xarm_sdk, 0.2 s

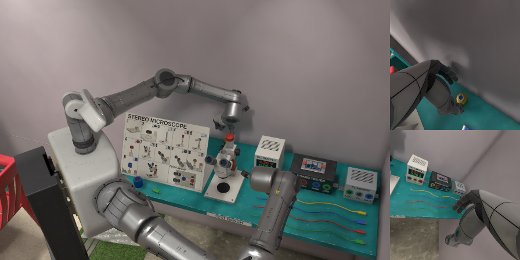R 584 -359 289, -1 0 -100, 99 17 -1, 69, tips 12 8 134, 26 94 136, 7 94 135, -11 44 71. L 769 274 103, 22 3 -97, 18 -98 1, 62, tips 12 -12 134, 25 -89 136, 7 -90 136, -11 -44 72. Base. Camera -55 -1056 1362, 34 70 -62, 87 -48 -7
right.set_servo_cartesian([584.0, -359.4, 288.7, -179.6, -0.4, 99.7])
right.set_gripper_position(568)
right.move_thumb(11.7, 8.3, 133.9)
right.move_index(25.7, 93.6, 135.5)
right.move_middle(6.7, 94.0, 135.5)
right.move_ring(-11.0, 43.6, 71.3)
left.set_servo_cartesian([769.2, 273.6, 102.6, 179.7, -13.1, 10.3])
left.set_gripper_position(506)
left.move_thumb(12.2, -11.6, 133.8)
left.move_index(25.5, -89.3, 135.8)
left.move_middle(6.7, -89.9, 135.6)
left.move_ring(-10.7, -43.5, 71.7)
base.move(0.0, 0.0, 0.0)

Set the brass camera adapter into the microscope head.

right.set_servo_cartesian([583.9, -359.4, 288.7, -179.6, -0.4, 99.7])
right.set_gripper_position(569)
right.move_thumb(11.5, 8.6, 133.9)
right.move_index(25.7, 93.5, 135.6)
right.move_middle(6.7, 93.9, 135.5)
right.move_ring(-11.0, 43.6, 71.4)
left.set_servo_cartesian([770.3, 274.5, 85.3, 179.6, -13.4, 9.9])
left.set_gripper_position(510)
left.move_thumb(12.4, -11.4, 133.8)
left.move_index(25.4, -89.5, 135.8)
left.move_middle(6.7, -89.7, 135.5)
left.move_ring(-10.6, -43.5, 71.8)
base.move(0.0, 0.1, 0.0)
